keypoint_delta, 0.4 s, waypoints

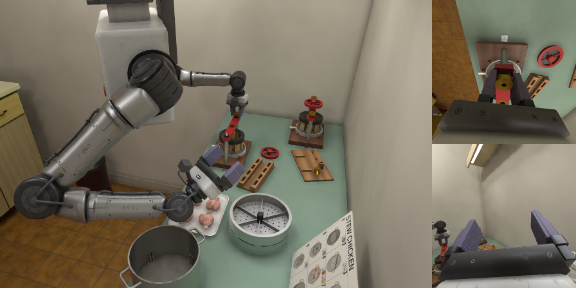R 31 500 698, 73 -49 48, 51 -9 -86, 94. L 105 747 1442, 0 100 0, 91 0 -42, 29. Base. Camera 1757, 0 54 84, 100 0 0

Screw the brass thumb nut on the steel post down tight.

R500500500 L500500500482500487519500513 B500500500
